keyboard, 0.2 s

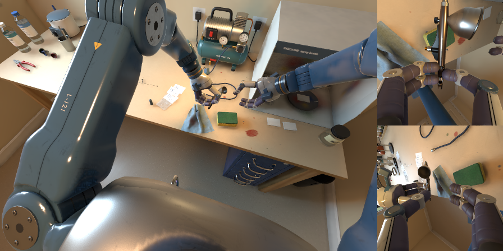R 204 490 418, -59 74 32, 65 67 -35, 33, tips 0 -26 146, 12 25 147, -12 25 147. L 98 545 427, 49 82 -30, 73 -57 -37, 4, tips 0 12 129, 12 -9 130, -12 -9 130. Camera 676, -1 86 51, 100 1 0

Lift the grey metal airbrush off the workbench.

L> d37 r2 s14 e1 l1 x4
